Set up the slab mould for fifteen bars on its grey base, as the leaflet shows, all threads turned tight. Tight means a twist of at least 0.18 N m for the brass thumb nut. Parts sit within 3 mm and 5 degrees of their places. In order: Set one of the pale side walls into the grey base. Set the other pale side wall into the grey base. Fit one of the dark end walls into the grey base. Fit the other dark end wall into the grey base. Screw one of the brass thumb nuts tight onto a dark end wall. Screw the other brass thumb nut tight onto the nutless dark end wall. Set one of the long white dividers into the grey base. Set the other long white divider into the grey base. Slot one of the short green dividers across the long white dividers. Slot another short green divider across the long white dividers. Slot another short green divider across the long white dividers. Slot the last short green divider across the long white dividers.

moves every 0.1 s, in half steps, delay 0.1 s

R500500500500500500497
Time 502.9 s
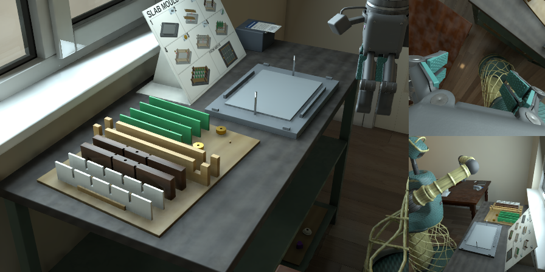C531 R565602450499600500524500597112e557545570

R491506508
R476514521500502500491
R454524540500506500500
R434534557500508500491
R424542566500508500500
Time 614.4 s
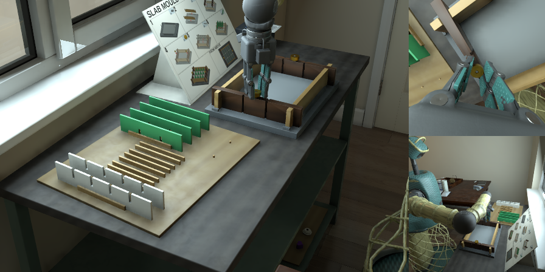C531 R531663580500600501599500515024e586589686

R498500499502602501500e498504499
R498500499503602500500
R498500499500602500500e500502500
R498500499502602501500
R498500499502602501500e498504499
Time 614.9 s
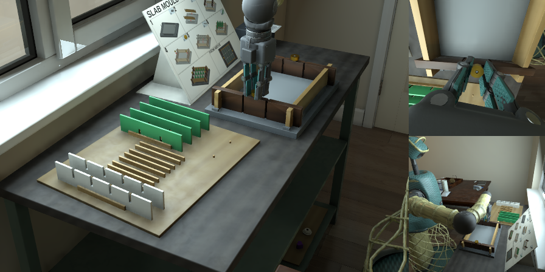C531 R531663580501600501568500427024e586590686

R498500499502602501500
R498500499502602501500e500504500
R498500499502602501500
R498500499502602501500e500500500
R498500499503604500500e497504497
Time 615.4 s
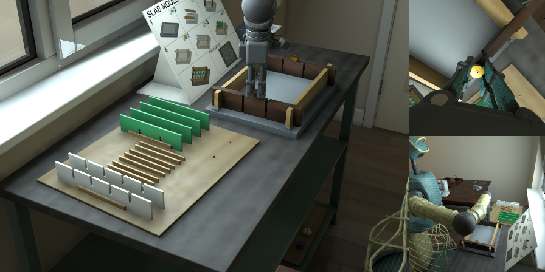C531 R531664580501600500478500402024e586590686

R498500499503602500500
R498500499503602500500e497500497
R498500499503602500500
R498500499503602500500e497502497
R498500499503602500500
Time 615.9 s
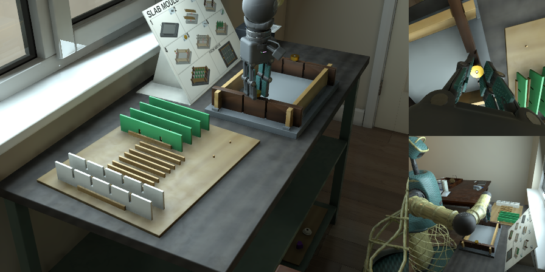C531 R531664580500600500407500464024e586591686

R498500499500564500510
R498498499500482500509e500506500
R498498499500420500500
R501500498500400500500
R501498498500398500500e498494499
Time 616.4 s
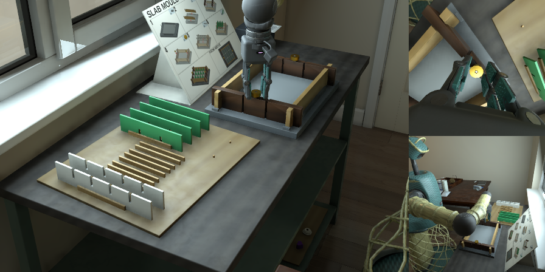C531 R531664580500600500402500481034e586592686

R501500498500398500500
R500500500500398500500e498498499
R500500500498398499500
R500500500498398499500e500498500
R500502500500398500500
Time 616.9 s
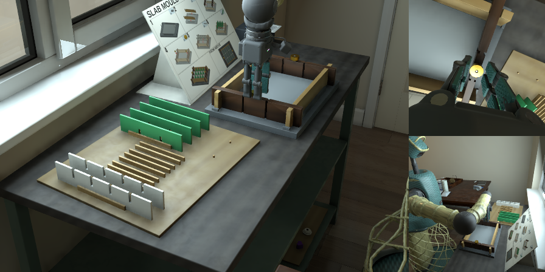C531 R531663580500600501452501412034e585590686

R500500500500398500500e500502500
R501498498498398499500
R500498500498398499500
R500498500499398502500e502498501
R501502498500398500500
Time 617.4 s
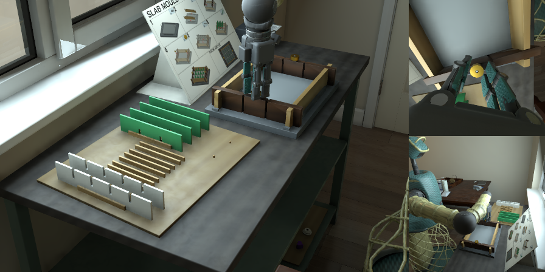C531 R531663580501600501554500416034e585589685

R500502500500398500500e500502500
R498500499498398499500
R500498500498398499500
R500498500500398500500e500498500
R501500498500398500500
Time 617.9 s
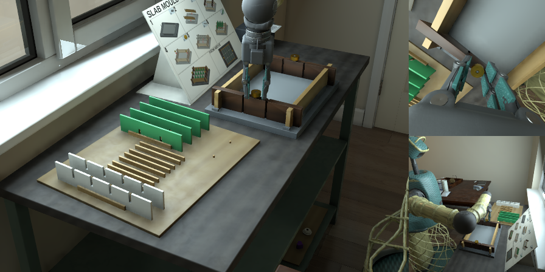C531 R531663580500600501600500498034e585589685

R500500500498398499500e502500501
R500500500498398499500
R501500498500398500500e498502499
R500498497500398500500
R500500500500398500500e500500500
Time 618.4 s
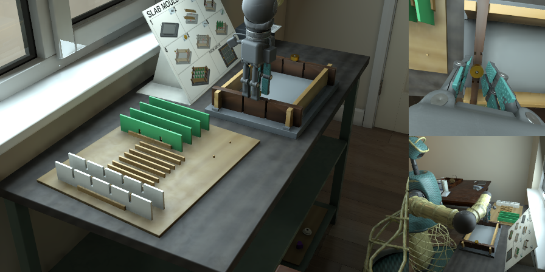C531 R531663580500600501558499581034e585589685

R500500500500398500496
R500500500498398499500
R500500500498400499500e502502501
R500498500500434500500
R500498500500474500500
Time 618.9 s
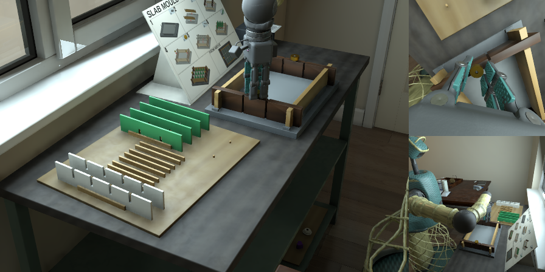C531 R531664580500600501475499597030e585588685

hold
hold
R501500498500544500490
R501500498500588500500e500504500
R500500500502602501500
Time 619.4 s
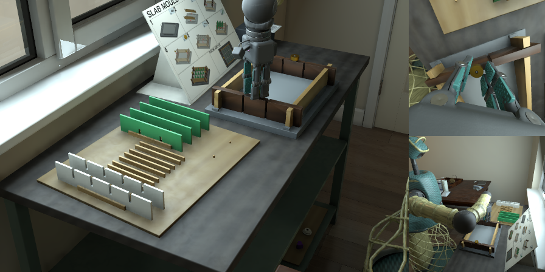C531 R531663580500600501467500594029e585588685

R498500499502602501500e498500499
R498500499502602501500
R498500499500602500500e500504500
R498500499500602500490
R498500499502602501500e498504499
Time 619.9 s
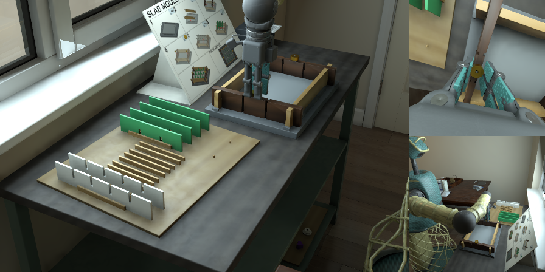C531 R531664580500600501560499580025e586589686

R498500499502602501500
R498500499500602500500e500504500
R498500499500602500500
R498500499503602500500e497504497
R498500499503602500500
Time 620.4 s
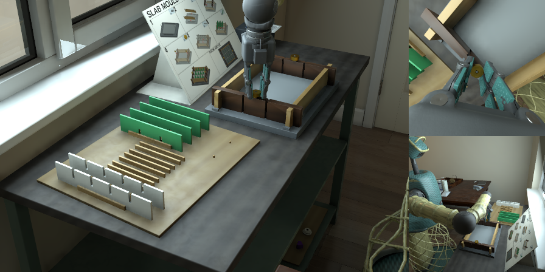C531 R531664580500600500600500496025e586589686

R498500499500602500500e500504500
R498500499500602500500
R498500499502602501500e498504499
R498500499502602501500
R498500499502602501500
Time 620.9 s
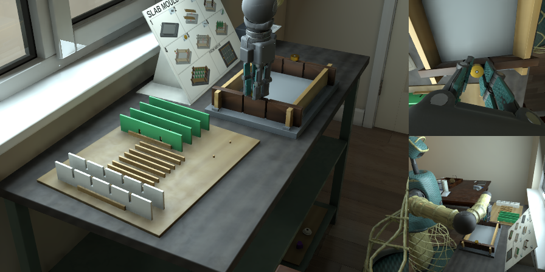C531 R531664580501600501553500415025e585590685

R498500499502602501500e500504500
R498500499502602501500
R498500499502602501500e500502500
R498500499502604501500
R498500499502602501500e500504500
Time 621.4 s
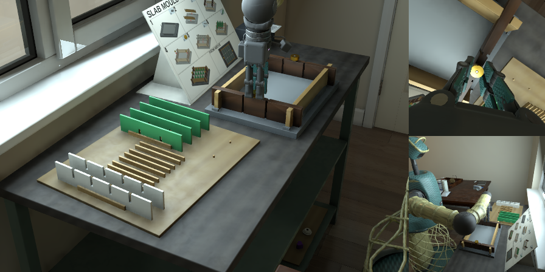C531 R531664580501600500459501409025e586591686

R498500499502602501500
R498500499503602500500e497502497
R498500499503602500500
R498500499503602500500e497502497
R498500499502564501510
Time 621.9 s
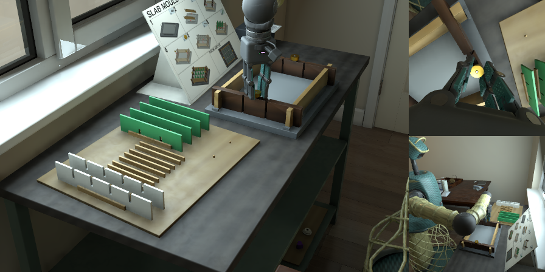C531 R531664580500600500404500473025e586591686

R498500499500482500509
R498500499500420500500e498502499
R501498498500400500500
R501500498500398500500
R500500500498398499500e500498500
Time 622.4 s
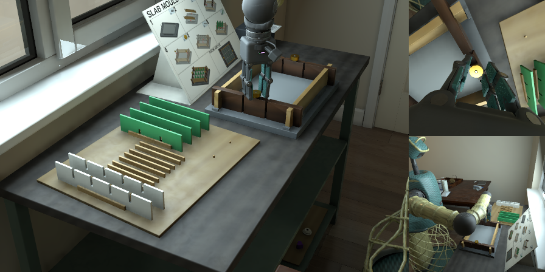C531 R531664580500600501407500462034e586591686

R500498500498398499500
R500500500500398500500e500500500
R501500498500398500500
R500500500500398500500
R500498500500398500500e500498500
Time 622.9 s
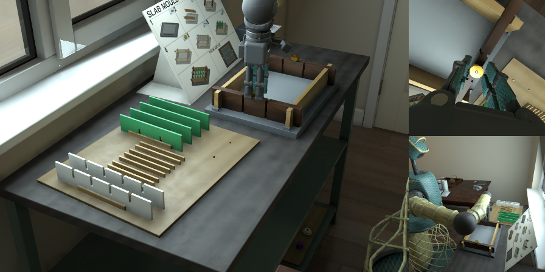C531 R531664580501600501479501402034e585591685

R501500498498398499500
R500500500498398499500
R500500500500398500500e502500504
R501500498500398500500
R500502500498398499500e500500500
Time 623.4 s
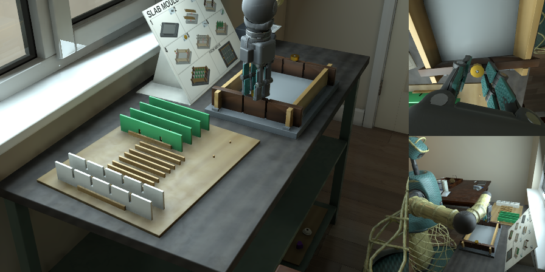C531 R531663580500600501569501428034e585590685

R500502500498398499500
R500498500500398500500e500502500
R500496500500398500500
R501500498500398500500
R498500499500398500500e498500499
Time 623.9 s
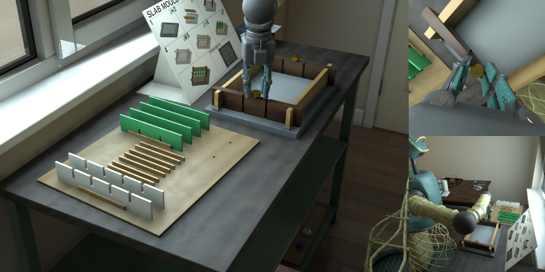C531 R531664580500600501600500507034e585590685

R500500500498398499500
R500500500498398499500
R500498500500398500500e500500500
R501498498500398500500
R500500500498398499496
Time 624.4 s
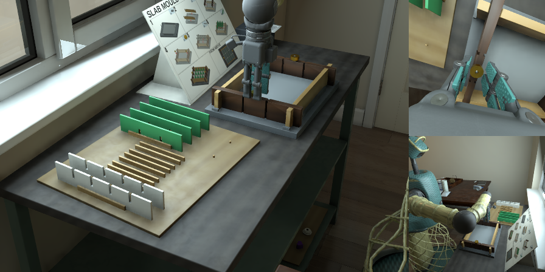C531 R531664580500600501541499591034e585589685

R500500500498398499500e502498501
R500500497500400500500
R500500497500432500500
hold
R500500500500496500500
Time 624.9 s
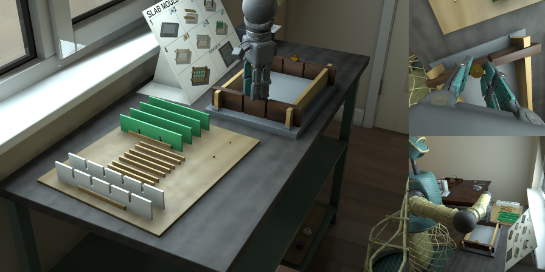C531 R531664580500600501457499590030e585588685

hold
R500498500500504500489
R501498498500534500500e500504500
R501500498500574500500
R500500500500594500500e500506500
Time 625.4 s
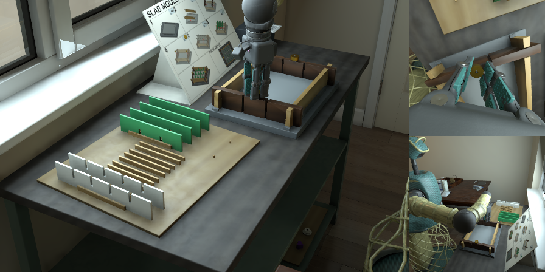C531 R531664580500600501465499594025e585588685

R501500498502598501500
R501500498502598501500e500502500
R501500498500600500490
R501500498500600500500e500506500
R501500498500598500500
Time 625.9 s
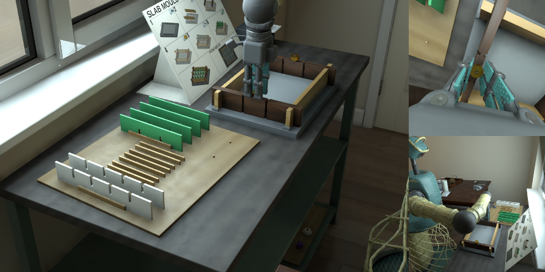C531 R531664580500600501545499589025e586589686

R500500497500598500500e498504499
R500500497500598500500
R500500497500598500500e500504500
R500500497502598501500
R500500497502600501500e498504499
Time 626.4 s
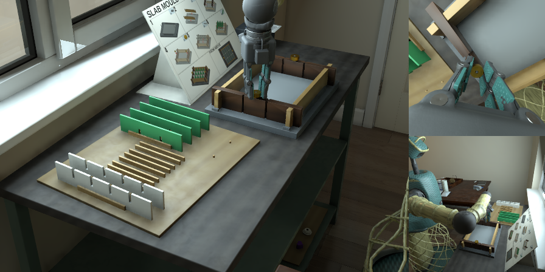C531 R531664580500600501600500507025e586589686

R498500499500600500500
R498500499500598500500e500506500
R498500499502598501500
R498500499502598501500e498504499
R498500499502598501500
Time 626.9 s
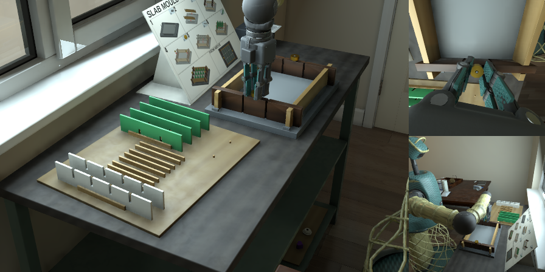C531 R531664580501600501564500423025e585590685

R498500499502600501500e498502499
R498500499502600501500
R498500499502598501500e500502500
R498500499502598501500
R498500499502598501500e500506500
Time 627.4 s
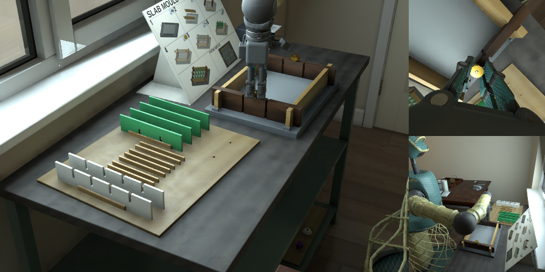C531 R531664580501600500476501403024e586591686

R498500499502598501500
R498500499503600500500e497504497
R498498499503600500500
R498498499503598500500e497500497
R498498499502598501500
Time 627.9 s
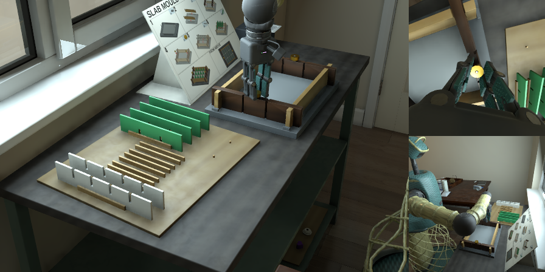C531 R531664580501600500407501463024e586592686

R500498500502586501500e500500500
R500498500500550500500
R498498499500518500500
R500500500500492500500
hold
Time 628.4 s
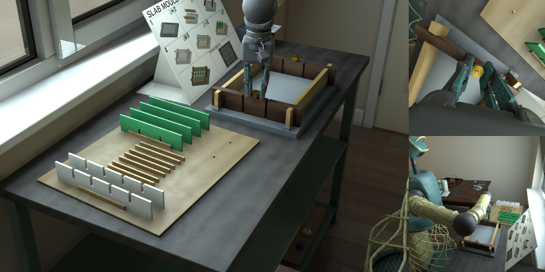C531 R531664580500600500402500519025e586592686

hold
hold
hold
R500500500500500500517
hold
hold
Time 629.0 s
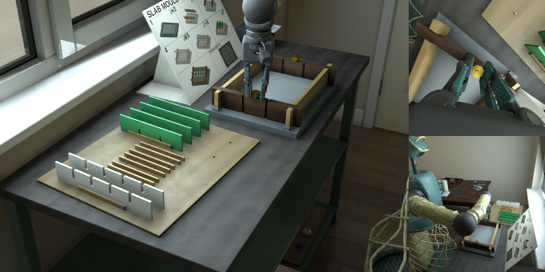C531 R531664580500600500401500515025e586592686

hold
R501488498
R501468498
R487450491500494500500
R460442479500484500497e474474472
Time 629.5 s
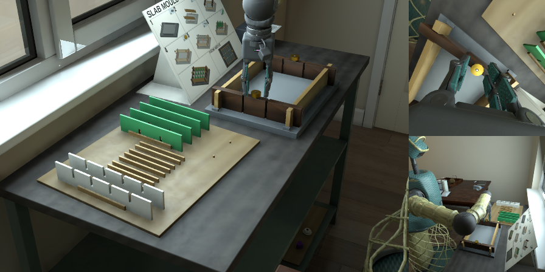C531 R531661580500600500401500516042e586590686

R431452464500472500494e456484453
R405472451500462500500e440490435
R391486445502458501497e432492420
R387490441502456501500e433502415
R387490441499456502497
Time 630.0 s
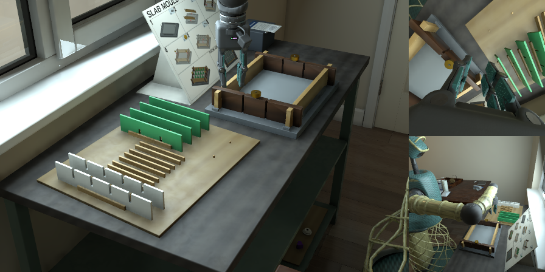C531 R511650570501600501401501488032e573585672

R387490441499456502500
R387492441500456503497
R387490441500458503500
R387492441500462503496
R388492442499464504500e454506385
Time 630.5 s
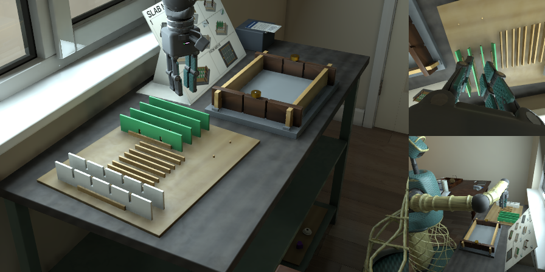C531 R480647554501600501414502448026e557585645

R393498446499468504500e461514386
R405508451502474504500
R424516460502482504500
R449520474
R471516488499496504500
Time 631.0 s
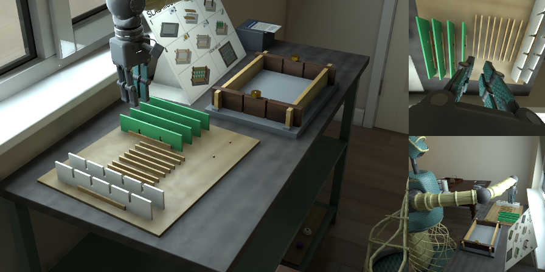C531 R453648540501600501431501427022e547588614

R487508497
hold
hold
hold
B501500504
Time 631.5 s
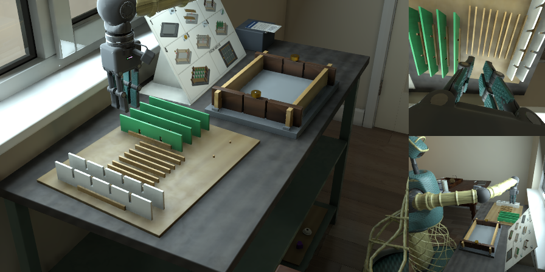C531 R449650538500600500433500426022e546590609

B505500517
B509500535
R498504493 B512501547
B512501548
B510500538
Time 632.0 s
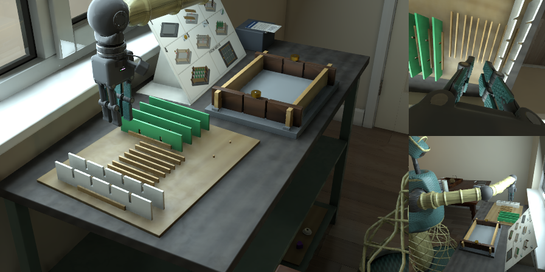C531 R446650517499600500440500420022e536590597

B506500522
hold
R502498504
hold
hold
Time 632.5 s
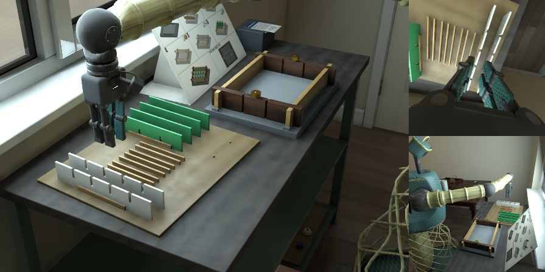C531 R445650500499600501446500416022e529590587

R500502500
R501514498
R500530497
R500548497
R500558494
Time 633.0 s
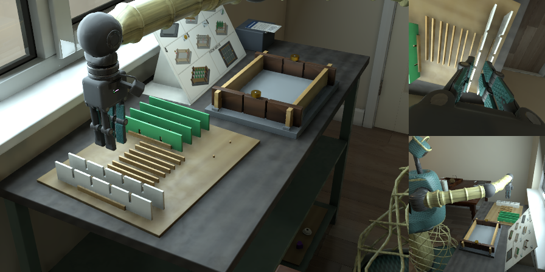C531 R446652500499600500446500416022e529591587

R500564494
R501566496
R501560496
R501552498
R500538500
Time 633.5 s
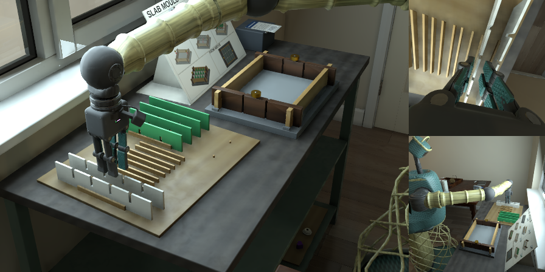C531 R445671499500600500446500416022e529600585

R500524500
hold
hold
R500498500500500500478
R500500500
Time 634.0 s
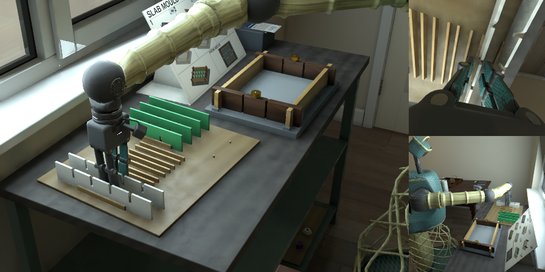C531 R445676499499600500446500416022e529603584

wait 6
R501500498
hold
hold
hold
R500476500500500500500
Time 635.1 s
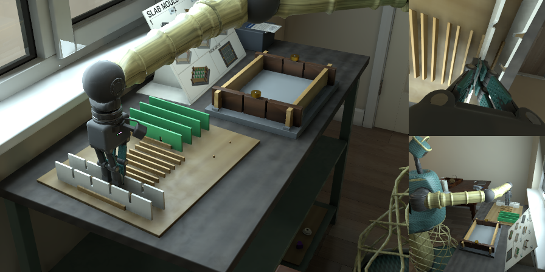C531 R445677499499600500446500416004e529603584

R500448500
R502414501
R508396507500496500500
R529406533501484498500
R553432565501472498500
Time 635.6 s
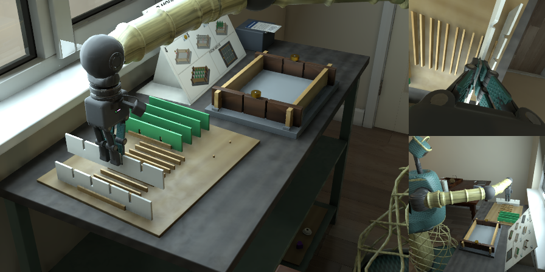C531 R446660499499600500447500415004e529594587

R568462589498464499500e509484635
R579488598500460497500
R583502602500456497500
R585502601500456497500
R583500602500456497500
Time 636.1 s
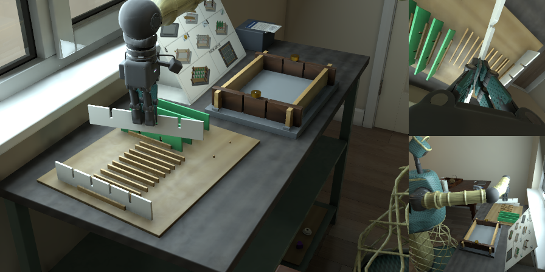C531 R465651522498600500478500402004e533588622

R583500602501456496500
R582502601501456496500e549506612
R582502601501456498500e556506610
R583502602501456498500e564504612
R585500601500456497500e568504605
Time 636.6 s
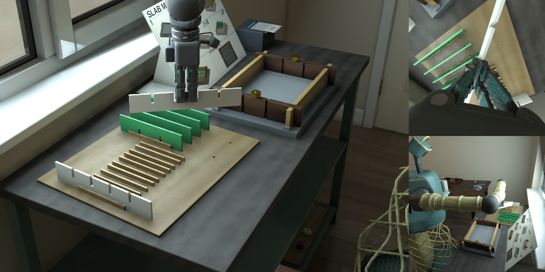C531 R485651546499600500516500401004e546588655

R583502599501458496500e573504601
R582502601503460497500
R582500601501460498500
R585502601500462497500
R585502601500464497500e602506589
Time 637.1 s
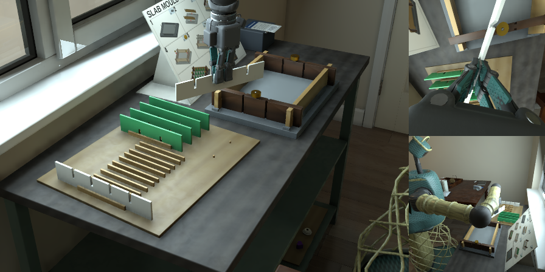C531 R507650574498600500553501415004e568588683

R583500599501464498500e606508582
R583500599501464498500e614506579
R582502598501466498500e620510573
R573510590501470498500
R562518575501476498500
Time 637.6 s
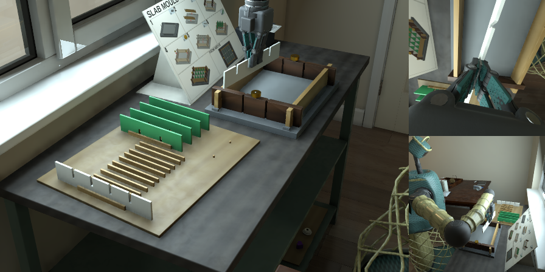C531 R532651604499600500580501440004e598590706

R540530546501486498500
R515532519501494498500
R503522503
hold
hold
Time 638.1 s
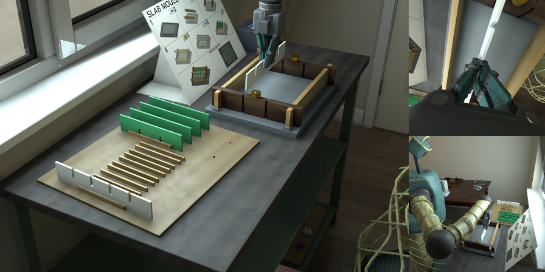C531 R541657615499600501587501451004e613592712

hold
R498500499
R497504500498500499500
R500506500
R502508501
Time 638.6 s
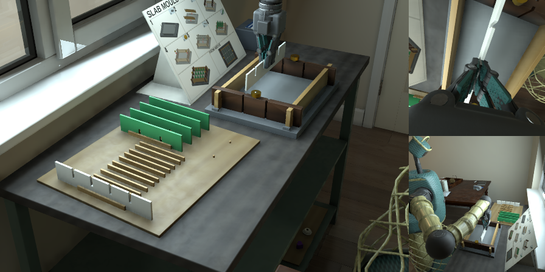C531 R541658615500600500587500451004e613592712

R500510500
R500510500
R501510498
R501510498
R500512497
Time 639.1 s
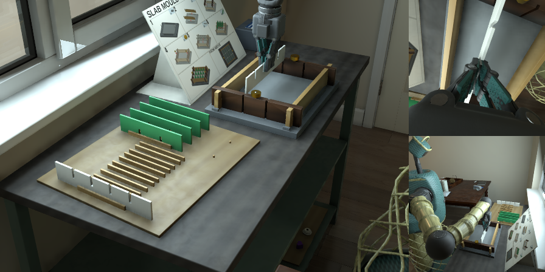C531 R541660616500600500587500451004e613593712

R498512499
R500510500
R501508498
R501510498
R500510500
